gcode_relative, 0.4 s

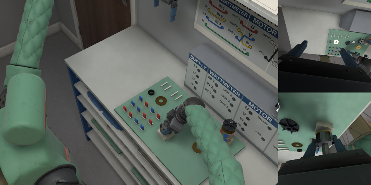R 583 -113 79, -27 37 -89, -81 -59 0, 53. L 777 219 399, 0 0 -100, 0 -100 0, 110. Camera 94 -678 1246, 33 53 -78, 85 -53 0

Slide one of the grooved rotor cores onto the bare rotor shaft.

T1 G91 G1 X0.0 Y0.4 Z-0.9 A-0.1 B0.1 C0.0 S68.2
T2 G91 G1 X0.7 Y0.1 Z-0.5 A0.0 B0.0 C0.0 S70.0
